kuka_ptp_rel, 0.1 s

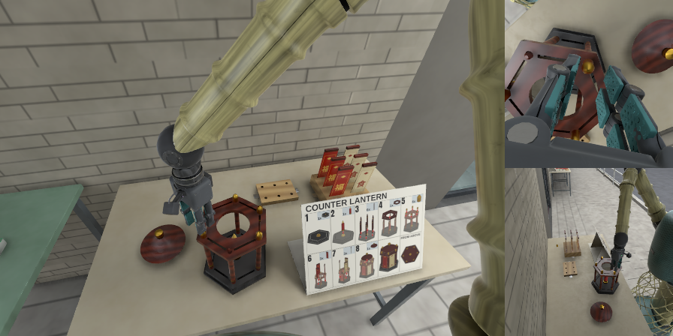R joints 144 3 49 123 -45 -42 120, 493 114 286, 1 0 -100, 67 75 1, 32. Torso joints 681. Base. Head -3 40. Camera 135 -4 759, 76 -4 -65, -5 -100 0

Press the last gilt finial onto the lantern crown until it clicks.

PTP_REL {A1 -0.07, A2 -0.07, A3 0.01, A4 -0.11, A5 0.02, A6 -0.06, A7 -0.02}
SET_base({forward 0.5, left 0.0, turn_left 0.06})
